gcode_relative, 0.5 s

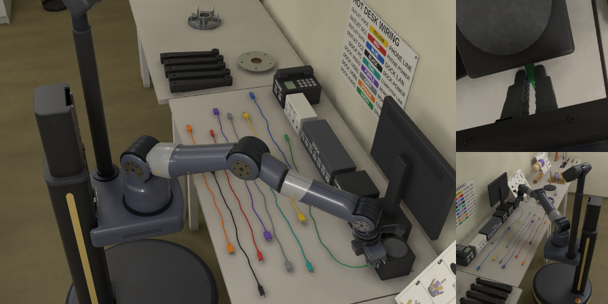R 633 -431 44, 27 1 -96, 2 -100 0, 10. Base. Camera -39 -1261 1280, 21 73 -65, 97 -26 2

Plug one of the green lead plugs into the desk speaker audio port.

G91 G1 X-8.7 Y0.1 Z-0.2 A0.2 B0.7 C0.0 S0.1
M100 (base) 0.6 -0.2 0.1
